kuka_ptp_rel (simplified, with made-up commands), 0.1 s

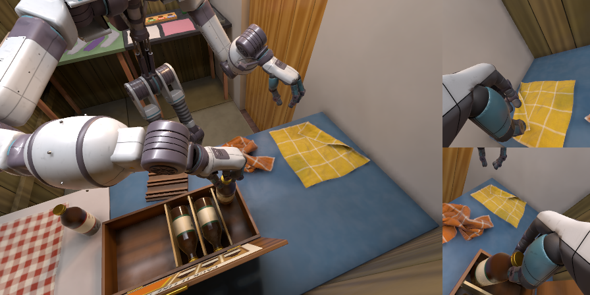R joints 74 54 -64 101 88 -60 -27, 691 -201 204, 4 -1 -100, 42 91 1, 9, tips 20 36 153, 24 76 155, 9 55 79. L joints 27 21 -18 131 -6 -96 38, 614 201 196, 23 6 -97, -93 -29 -24, 26, tips 21 -35 153, 30 -81 155, 6 -81 154. Torso joints 539. Base. Camera 898 -389 717, -47 40 -79, 70 71 -6

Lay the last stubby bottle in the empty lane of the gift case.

R: PTP_REL {A1 -0.68, A2 -0.32, A3 -0.34, A4 -0.86, A5 -0.09, A6 0.66, A7 -0.77}
R: GRIP(0.0)
L: PTP_REL {A1 -0.24, A2 0.00, A3 -0.05, A4 -0.18, A5 -0.03, A6 0.18, A7 0.06}
SET_torso({t1 1.1})
